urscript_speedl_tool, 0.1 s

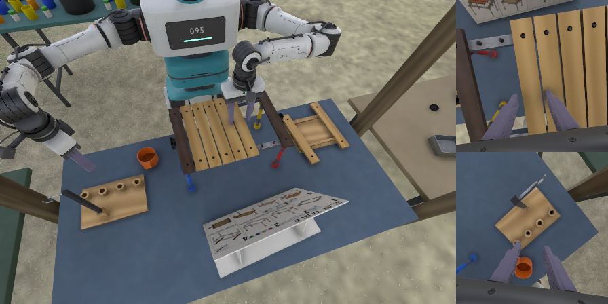R -433 601 307, 0 100 1, -84 -1 54, 46. L 59 621 506, 0 100 0, -95 0 -30, 56. Base. Camera 854, 2 86 50, 100 -3 0

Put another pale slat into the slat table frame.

speedl(in_tool([0.000, 0.000, 0.000, 0.00, 0.00, 0.00]), a=5) # right
rq_move(163) # right
speedl(in_tool([0.000, -0.012, -0.050, 0.00, 0.00, 0.00]), a=5) # left
rq_move(144) # left
set_base([0.000, 0.000, 0.00])
